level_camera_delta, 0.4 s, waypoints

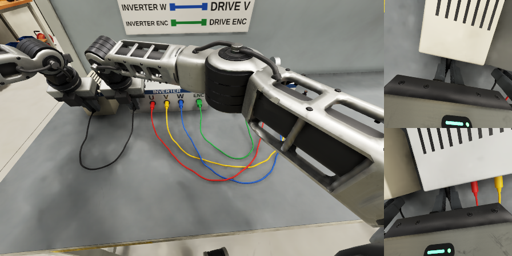R -198 335 432, -3 94 35, 100 0 8, 12. L -333 335 420, -3 94 35, 100 0 8, 12. Base. Head -11 46. Camera 387, 0 72 69, 100 0 0

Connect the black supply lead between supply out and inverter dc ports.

R500501497499500500516 L500499498499500500516 B500500500
